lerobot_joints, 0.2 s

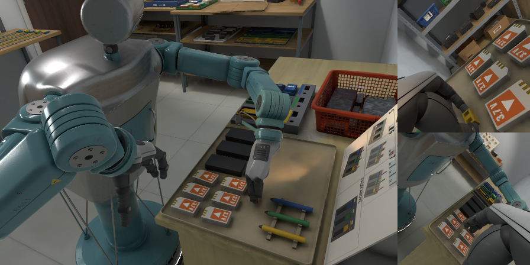R joints 98 69 -44 104 127 -103 -49, 449 -311 951, 0 -1 -100, -11 99 0, 96, tips 15 -12 123, 21 106 124, 4 106 125. L joints 100 11 -80 76 93 -62 -26, 584 -68 772, 0 0 -100, -7 100 0, 8, tips 16 -31 124, 15 -65 125, 6 -43 71. Torso joints 101. Base. Camera 734 -608 1317, -40 74 -54, 90 42 -9
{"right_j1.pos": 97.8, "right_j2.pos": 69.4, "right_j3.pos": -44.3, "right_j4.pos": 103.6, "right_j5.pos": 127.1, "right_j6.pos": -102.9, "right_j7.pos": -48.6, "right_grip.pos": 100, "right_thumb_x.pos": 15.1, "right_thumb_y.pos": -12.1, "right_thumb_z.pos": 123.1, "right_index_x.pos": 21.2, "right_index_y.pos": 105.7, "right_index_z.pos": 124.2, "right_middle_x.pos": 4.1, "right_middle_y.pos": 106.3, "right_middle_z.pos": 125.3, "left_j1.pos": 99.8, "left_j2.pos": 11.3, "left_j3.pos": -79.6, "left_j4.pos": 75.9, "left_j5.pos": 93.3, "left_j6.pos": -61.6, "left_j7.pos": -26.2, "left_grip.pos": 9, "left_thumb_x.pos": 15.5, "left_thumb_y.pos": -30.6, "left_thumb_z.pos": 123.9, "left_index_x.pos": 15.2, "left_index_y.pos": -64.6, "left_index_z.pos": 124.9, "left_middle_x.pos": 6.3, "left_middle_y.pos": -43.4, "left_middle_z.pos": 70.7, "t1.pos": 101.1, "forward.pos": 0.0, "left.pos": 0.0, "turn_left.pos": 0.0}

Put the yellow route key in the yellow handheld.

{"right_j1.pos": 97.8, "right_j2.pos": 69.4, "right_j3.pos": -44.3, "right_j4.pos": 103.6, "right_j5.pos": 127.1, "right_j6.pos": -102.9, "right_j7.pos": -48.6, "right_grip.pos": 100, "right_thumb_x.pos": 15.0, "right_thumb_y.pos": -12.0, "right_thumb_z.pos": 123.1, "right_index_x.pos": 21.2, "right_index_y.pos": 105.6, "right_index_z.pos": 124.3, "right_middle_x.pos": 4.0, "right_middle_y.pos": 106.3, "right_middle_z.pos": 125.3, "left_j1.pos": 102.4, "left_j2.pos": 11.4, "left_j3.pos": -79.6, "left_j4.pos": 76.2, "left_j5.pos": 95.2, "left_j6.pos": -62.6, "left_j7.pos": -25.3, "left_grip.pos": 0, "left_thumb_x.pos": 15.6, "left_thumb_y.pos": -42.2, "left_thumb_z.pos": 121.3, "left_index_x.pos": 16.6, "left_index_y.pos": -53.5, "left_index_z.pos": 122.1, "left_middle_x.pos": 6.2, "left_middle_y.pos": -43.3, "left_middle_z.pos": 68.4, "t1.pos": 101.0, "forward.pos": 0.1, "left.pos": -0.2, "turn_left.pos": 0.0}
